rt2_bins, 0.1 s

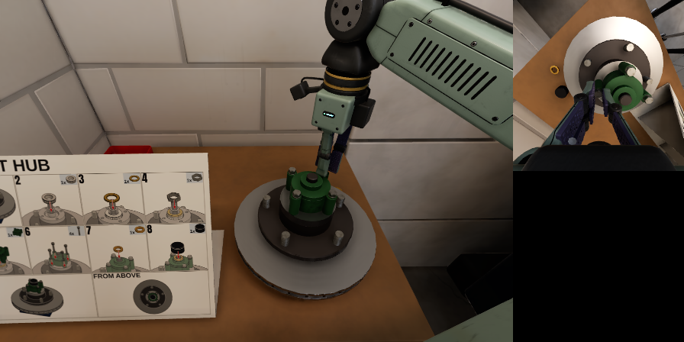R 602 -102 207, 0 0 -100, -84 55 0, 12. Base. Camera 241 5 489, 76 5 -65, 7 -100 0

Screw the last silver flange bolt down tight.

0 128 128 128 128 128 128 241 128 128 128
